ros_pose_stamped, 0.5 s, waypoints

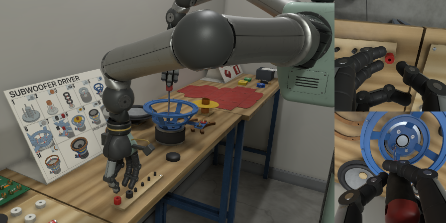R 549 -25 1091, 8 0 -100, -45 89 -3, 22, tips 0 -11 146, 23 -1 142, 0 29 151, -23 2 139. L 431 465 922, -1 0 -100, 1 100 0, 18, tips 0 18 145, 23 -15 147, 0 -17 146, -23 20 108. Base. Camera -15 1076 1380, 43 -84 -32, -88 -47 3
right_pose: {position: {x: 0.5488, y: -0.0250, z: 1.0911}, orientation: {x: -0.230, y: 0.973, z: -0.008, w: 0.038}}
right_gripper: {position: 0.0225}
right_thumb: {thumb_x: 0.0000, thumb_y: -0.0108, thumb_z: 0.1458}
right_index: {index_x: 0.0230, index_y: -0.0013, index_z: 0.1418}
right_middle: {middle_x: 0.0000, middle_y: 0.0294, middle_z: 0.1511}
right_ring: {ring_x: -0.0230, ring_y: 0.0023, ring_z: 0.1387}
left_pose: {position: {x: 0.4309, y: 0.4653, z: 0.9221}, orientation: {x: -0.006, y: -1.000, z: -0.002, w: 0.006}}
left_gripper: {position: 0.0177}
left_thumb: {thumb_x: 0.0000, thumb_y: 0.0180, thumb_z: 0.1452}
left_index: {index_x: 0.0230, index_y: -0.0148, index_z: 0.1466}
left_middle: {middle_x: 0.0000, middle_y: -0.0174, middle_z: 0.1464}
left_ring: {ring_x: -0.0230, ring_y: 0.0205, ring_z: 0.1082}
base: {forward: 0.0000, left: 0.0000, turn_left: 0.000}

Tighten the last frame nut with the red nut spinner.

right_pose: {position: {x: 0.5452, y: -0.0225, z: 1.0892}, orientation: {x: 0.332, y: 0.943, z: -0.027, w: 0.027}}
right_gripper: {position: 0.0076}
right_thumb: {thumb_x: 0.0000, thumb_y: -0.0076, thumb_z: 0.1444}
right_index: {index_x: 0.0230, index_y: -0.0002, index_z: 0.1426}
right_middle: {middle_x: 0.0000, middle_y: 0.0252, middle_z: 0.1501}
right_ring: {ring_x: -0.0230, ring_y: 0.0013, ring_z: 0.1389}
left_pose: {position: {x: 0.4312, y: 0.4652, z: 0.9221}, orientation: {x: -0.006, y: -1.000, z: -0.002, w: 0.006}}
left_gripper: {position: 0.0176}
left_thumb: {thumb_x: 0.0000, thumb_y: 0.0181, thumb_z: 0.1451}
left_index: {index_x: 0.0230, index_y: -0.0145, index_z: 0.1465}
left_middle: {middle_x: 0.0000, middle_y: -0.0175, middle_z: 0.1463}
left_ring: {ring_x: -0.0230, ring_y: 0.0203, ring_z: 0.1079}
base: {forward: 0.0001, left: -0.0001, turn_left: 0.000}
